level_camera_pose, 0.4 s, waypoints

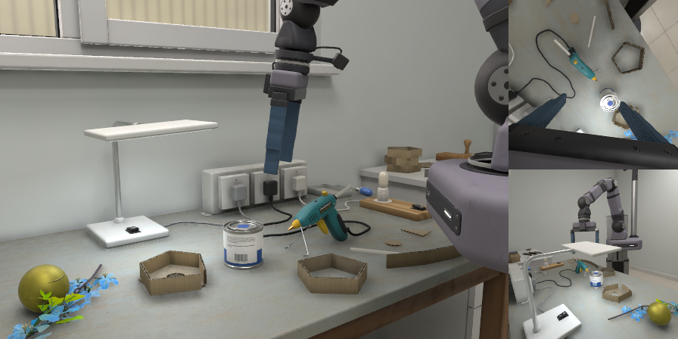R 46 128 856, -13 99 5, -26 1 -97, 128. Camera 310, 0 17 99, 100 1 0
R512532464487599505474501403128

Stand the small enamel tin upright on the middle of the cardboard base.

R496555450479597507470500405128
